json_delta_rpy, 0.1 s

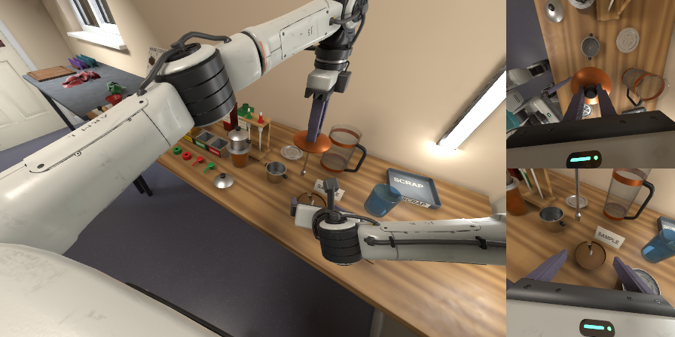R 514 -24 60, 73 11 -67, 15 -99 0, 114. L 602 35 248, -1 -3 -100, 98 -18 0, 29. Base. Camera 146 30 532, 66 27 -70, 37 -93 0

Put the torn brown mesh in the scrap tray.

{"right": {"position": {"x": 7.7, "y": 0.9, "z": -7.0}, "rotation": {"roll": -0.2, "pitch": 0.8, "yaw": 0.0}, "grip": 0.86}, "left": {"grip": 0.12}}
